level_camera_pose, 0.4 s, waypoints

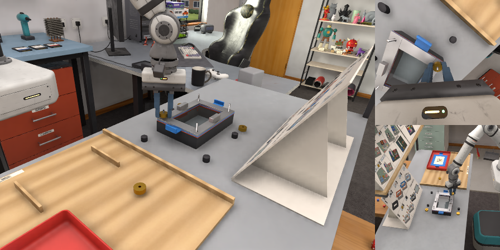R -49 309 641, 0 100 0, -100 0 -3, 22. Base. Camera 369, 3 47 88, 100 -6 0
R488577410500600500400500497022 B500500500

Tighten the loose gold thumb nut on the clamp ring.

R488577410500600500439500579013
